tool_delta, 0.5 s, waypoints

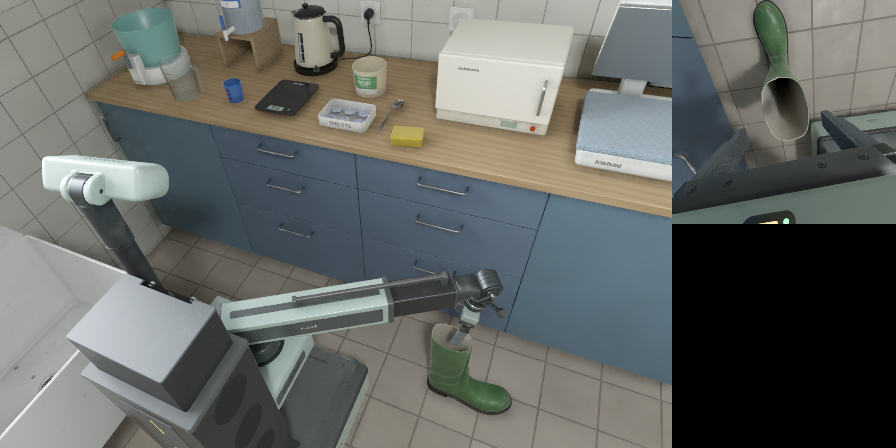R 271 1306 778, -22 97 8, -34 0 -94, 110. Camera 1758, -7 71 70, 100 10 0

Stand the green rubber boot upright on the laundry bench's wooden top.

R530500625500499500500
